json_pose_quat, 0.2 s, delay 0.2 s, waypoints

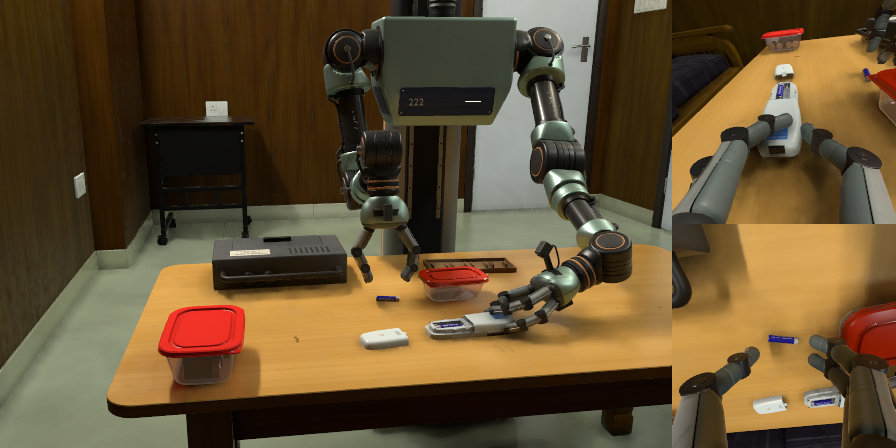R 476 -203 52, 18 3 -98, 0 100 3, 54, tips 0 -36 146, 12 35 147, -12 35 147. L 623 -36 22, 20 -92 -35, -98 -15 -17, 25, tips 0 26 144, 12 1 144, -12 -34 146. Base. Camera 1540 -407 420, -96 10 -24, 10 99 0
{"right": {"position": [0.476, -0.203, 0.052], "rotation": [0.092, 0.002, 0.996, 0.015], "gripper": 0.054, "thumb": [0.000, -0.036, 0.146], "index": [0.012, 0.035, 0.147], "middle": [-0.012, 0.035, 0.147]}, "left": {"position": [0.623, -0.036, 0.022], "rotation": [0.318, 0.590, -0.571, 0.474], "gripper": 0.025, "thumb": [0.000, 0.026, 0.144], "index": [0.012, 0.001, 0.144], "middle": [-0.012, -0.034, 0.146]}, "base": [0.000, 0.000, 0.000]}

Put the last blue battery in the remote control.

{"right": {"position": [0.476, -0.203, 0.051], "rotation": [0.088, 0.000, 0.996, 0.014], "gripper": 0.053, "index": [0.012, 0.035, 0.146]}, "left": {"position": [0.624, -0.036, 0.019], "rotation": [0.316, 0.592, -0.572, 0.471], "gripper": 0.011, "thumb": [0.000, 0.002, 0.134], "index": [0.012, -0.004, 0.147], "middle": [-0.012, -0.002, 0.135]}, "base": [0.000, 0.001, -0.001]}
